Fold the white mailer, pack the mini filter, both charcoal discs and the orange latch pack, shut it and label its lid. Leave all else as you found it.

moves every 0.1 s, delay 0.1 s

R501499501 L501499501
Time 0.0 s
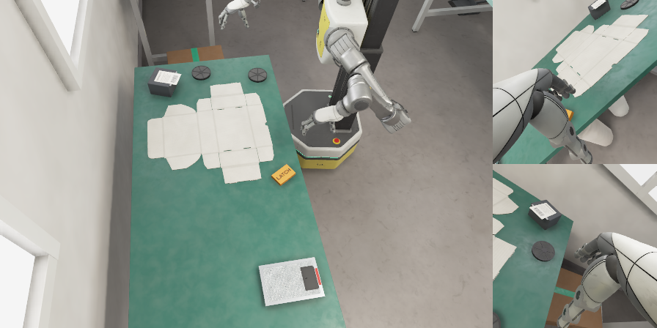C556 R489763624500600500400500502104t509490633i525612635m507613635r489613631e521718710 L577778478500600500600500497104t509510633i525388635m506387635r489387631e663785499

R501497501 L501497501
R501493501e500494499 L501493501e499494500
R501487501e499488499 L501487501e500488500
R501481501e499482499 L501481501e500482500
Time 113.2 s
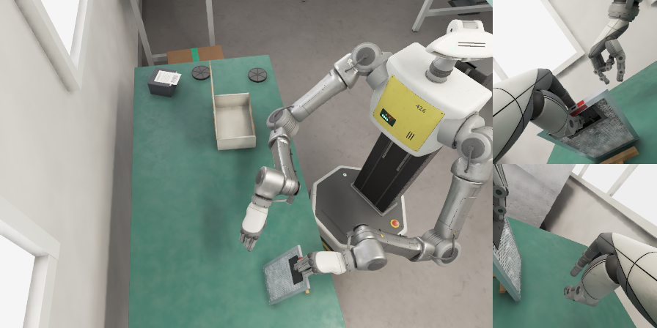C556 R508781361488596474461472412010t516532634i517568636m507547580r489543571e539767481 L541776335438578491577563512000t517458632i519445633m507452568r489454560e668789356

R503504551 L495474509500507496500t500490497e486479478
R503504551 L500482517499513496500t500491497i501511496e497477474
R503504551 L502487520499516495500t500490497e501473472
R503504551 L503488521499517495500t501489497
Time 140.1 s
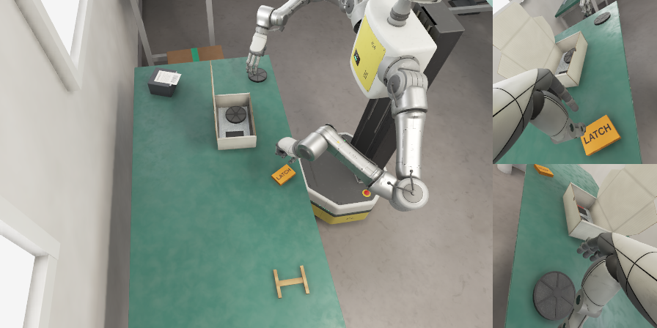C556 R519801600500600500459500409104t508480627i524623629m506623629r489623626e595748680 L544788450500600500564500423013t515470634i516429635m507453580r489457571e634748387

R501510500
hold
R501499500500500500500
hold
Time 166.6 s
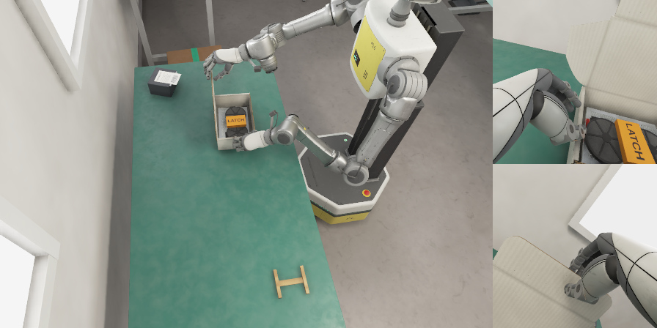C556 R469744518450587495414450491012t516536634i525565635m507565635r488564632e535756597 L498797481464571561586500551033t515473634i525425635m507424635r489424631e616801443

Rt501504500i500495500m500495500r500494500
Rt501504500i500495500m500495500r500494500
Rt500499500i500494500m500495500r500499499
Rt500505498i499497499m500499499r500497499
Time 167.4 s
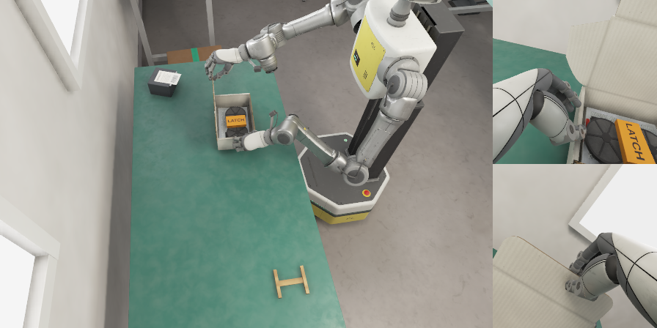C556 R469744518450587495414450491000t517542634i524557635m506558635r488559632e535756597 L498797481464571561586500551033t515474634i525425635m507424635r489424631e616801443

R512497502499500502500t503528487r501494497e501500504 Lt499503501
R519497502499500503500t503527487
R523499502500500504500t502528487
R525502502500500505500t503528487r500496498 L501504501
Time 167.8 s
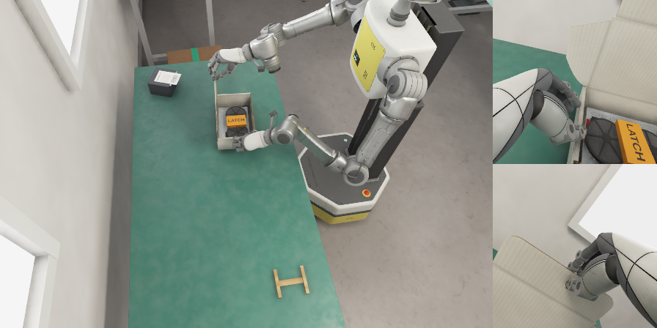C556 R474744518448585495415448491000t517543633i527557635m507557634r489558631e536758599 L498797481464571561586500551033t515474634i525425635m507424635r489424631e616801443

R526505503499500506500t503528487
R522507502499500508500t503528487
R514508501499500510500t503528487r500497499
R505509500499500511500t503528487e506508510
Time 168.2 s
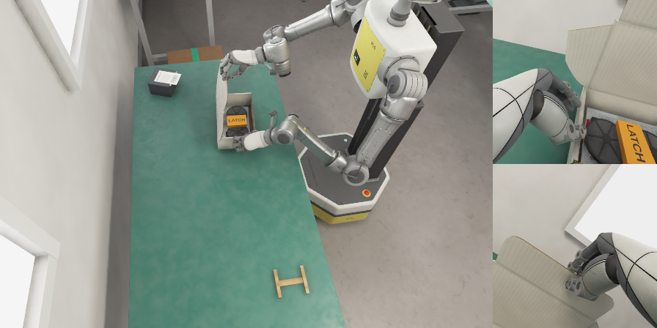C556 R483745519441580494420440492000t517543633i527556635m507557634r489558631e539763601 L498797481464571561586500551033t515474634i525425635m507424635r489424631e616801443

R498510499499500511500t503528487i494485493
R493514498499500511500t503527487r500496498
R490522498499500512500t502526488r500495498
R488528498499500513500t503525488r500495498 Lt499504500
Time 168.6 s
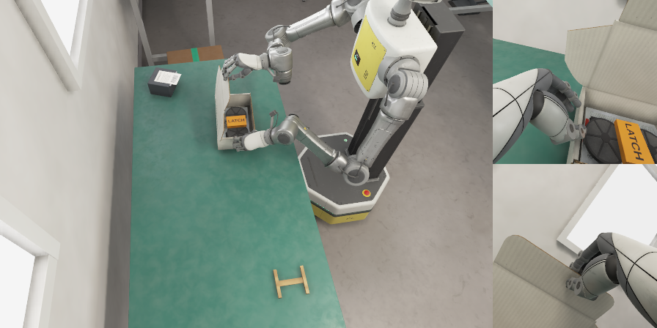C556 R483748519426567493434425494000t518547632i522559635m507560635r489561632e543767606 L498797481464571561586500551032t515473634i525425635m507424635r489424631e616801443

R484533498499500512500t502522490 L499503500500500500500t499505500
R481535498499500510500t502522490e508509507 L499503500
R482531498499500510500t502524488r500495498e505506504
R484528498499500509500t503527487r500497499e505505500 Lt499504501
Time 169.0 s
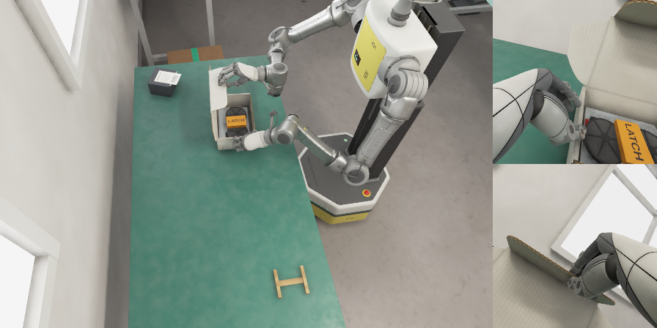C556 R476758519415551492449414495000t518544633i522560635m507561636r489559631e546771609 L498797481464571561586500551034t515474634i525425635m507424635r489424631e615801443

R486525498500500507500t503528486i500483493m499489495
R487524498500500504500t503526487i500481492m499487495r500495498 Lt499505501
R489522498500499501500t503526488
R493518499t503526487
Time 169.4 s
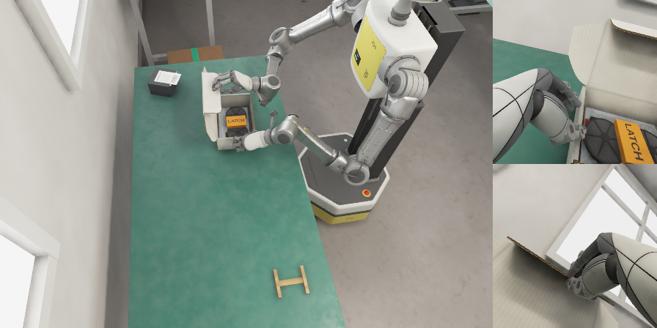C556 R471763518408539492461408496002t518544633i524562636m507564636r489561632e547772608 L498797481464571561586500551033t515473634i525425635m507424635r489424631e616800443

R497514499t503527487
Rt503528487
Rt503528487
Rt503528487
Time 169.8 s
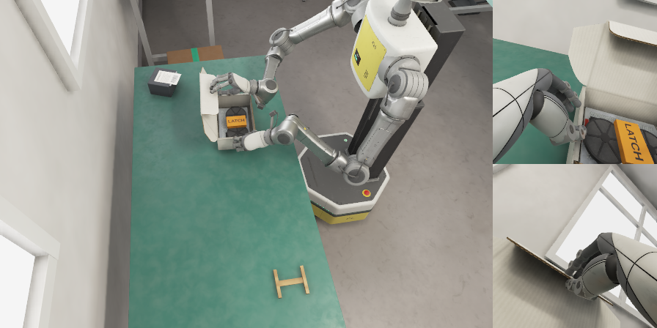C556 R470765518407537491464407497004t517543634i527562636m508565637r489561632e547772608 L498797481464571561586500551034t514474634i525425635m507424635r489424631e616800443

R504506500501500497500t501515494i497489496m499492497r500497499
R514497501500500501500t500501500i499500500m500499500r500501500
R520488501500500499500t500499500i500501500m500501500
R520480501501500491500m500502500e499498505
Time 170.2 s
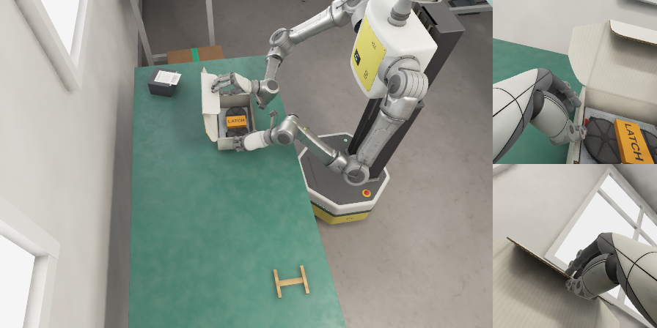C556 R474763518406534491466406497005t517542634i526563637m507565637r489562632e549774609 L498797481464571561586500551034t514475634i525425635m507424635r489424631e616801443

R518477502502500486500t500499500i501501500r500501500e496495502
R516479502502500485500t500498500i500501500m500502500r500502500e496496498 Lt499503501
R517482502501500487500t499495500i500505500m500505500r500505500e497497495 L501498500
R520485502501500489500t499491500i499508499m500507499r500508499 L501489499
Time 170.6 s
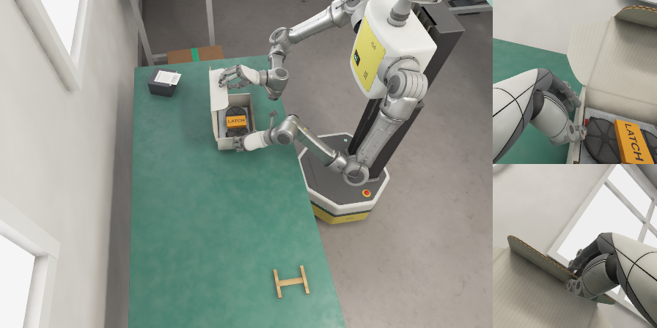C556 R481755519414551491449414495009t517541634i527565637m507567637r489564632e547772609 L498797481464571561586499551034t514475634i525425635m507424635r489424631e615801443

R522487511501500490500t498488500i498509499m499508499r500509499 L501480492
R523488527500500490500t498489500i498508499m499507499r500509499 L502477479t500498499
R517491540495499490500i499504500m499503500e510501531 L499476471501500501500t501497499
R507497545486498489500r500503500e518504542 L491473467503501502500
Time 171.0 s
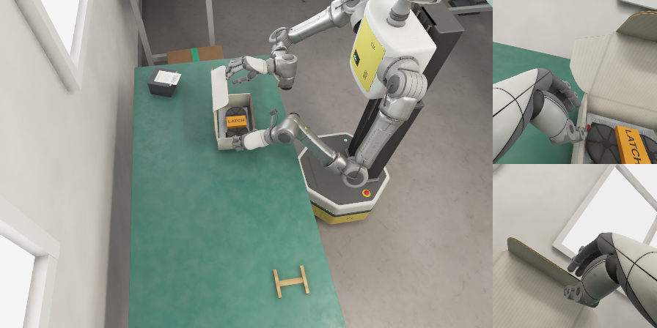C556 R491750526424564490436423495031t515528634i525575636m507576635r489575631e549773616 L498789475464570561586500551036t514476635i525425635m507424635r489424631e613797437

R499502547479497488500m500499500e526508547 L481472470507502504500
R495505547477497487500e531508549 L473473476512503507500
R492506546477496487500e534505548 L468475481515503508500
R490507544478496488500e535502545 L464476484516503509500
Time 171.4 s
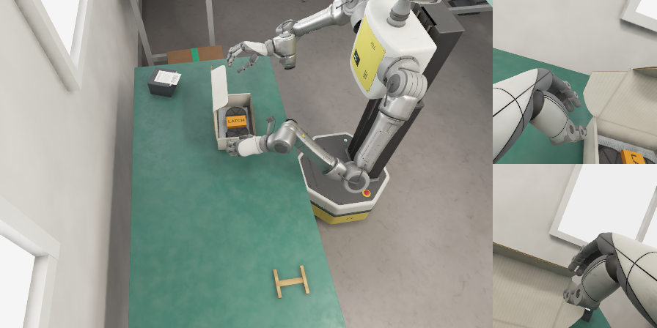C556 R490752545438571466422438512033t515527634i525576636m506576636r489576631e562775637 L489777463462559571588499548034t514475634i525425635m507424635r489424631e607791429

R486510541478497488500e534501538 L465479487515502508500
R482512536477497488500e530500529 L471482489512501507500
R478514530477496487500 L481488493508501505500
R474516525477496487500 L492495497
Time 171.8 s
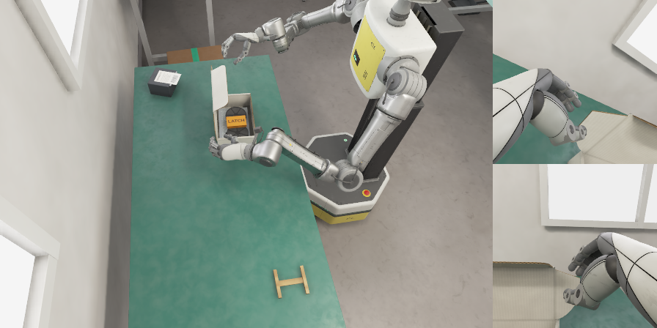C556 R485756559452567442412457523033t515526634i525576636m506576636r489576631e573775649 L476769459460541582590500544034t514475634i525425635m507424635r489424631e600787429

R469517521477497488500
R465520516478497488500 L501500500
R465520512480497489500
R469518509482498490500
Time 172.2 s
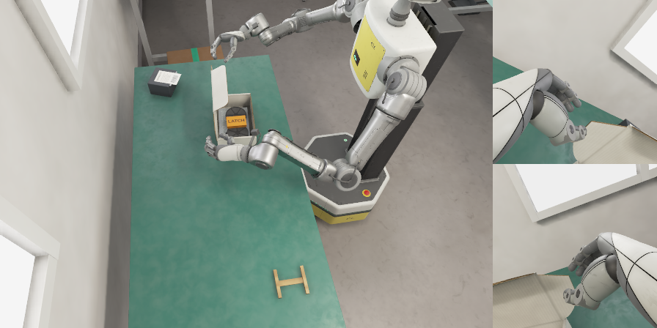C556 R472763567469550419405485527033t515526634i525576636m506576636r489576631e577774653 L473767458459538583590500544034t514475634i525425635m507424635r489424631e599786429

R479513506488499493500
R491506502495500497500
R499501499
hold
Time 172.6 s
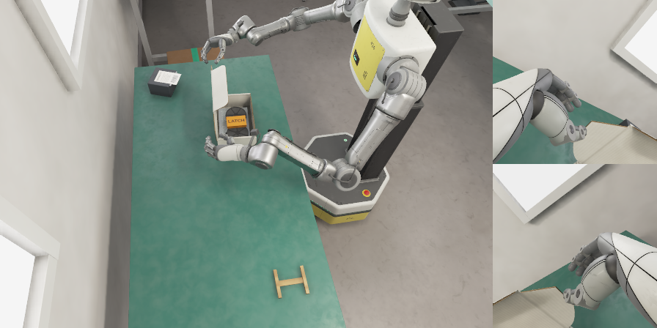C556 R463768570476536410403500526033t515526634i525576636m506576636r489576631e574772653 L473768458459538583590500544034t514475634i525425635m507424635r489424631e599786429

hold
hold
hold
R501500498 L501500499
